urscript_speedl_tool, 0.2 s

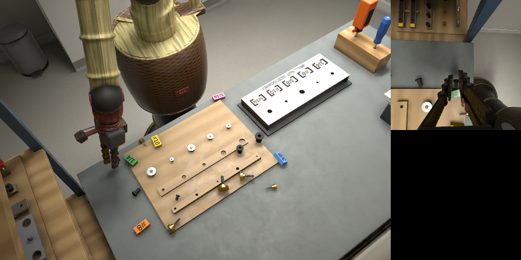R -339 831 491, -24 97 -9, -58 -7 81, 14. Base. Camera 891, -8 81 58, 100 9 0

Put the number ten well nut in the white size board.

speedl(in_tool([-0.179, -0.043, -0.081, 0.18, 0.00, -0.39]), a=5)
rq_move(231)
set_base([0.000, 0.000, 0.00])
